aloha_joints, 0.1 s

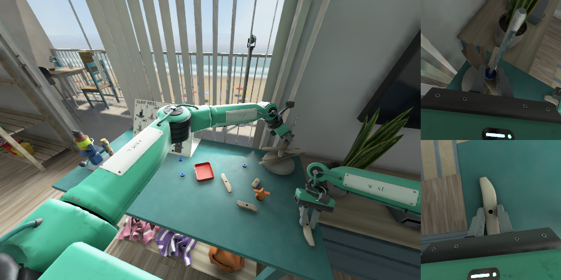R joints 90 46 -113 99 -69 87 -131, 493 -257 19, -52 0 -85, 0 100 1, 24. L joints 94 2 -98 55 -66 42 -24, 792 -172 194, 26 -66 -70, -93 -37 1, 21. Torso joints 554. Base. Head 17 36. Camera 167 24 599, 75 24 -61, 29 -96 -1
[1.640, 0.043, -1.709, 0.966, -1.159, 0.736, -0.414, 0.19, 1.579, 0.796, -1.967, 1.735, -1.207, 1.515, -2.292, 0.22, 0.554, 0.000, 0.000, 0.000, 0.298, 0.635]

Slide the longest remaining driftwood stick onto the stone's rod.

[1.640, 0.043, -1.710, 0.966, -1.161, 0.734, -0.417, 0.47, 1.584, 0.800, -1.965, 1.739, -1.203, 1.516, -2.273, 0.00, 0.554, 0.000, 0.000, 0.000, 0.298, 0.635]
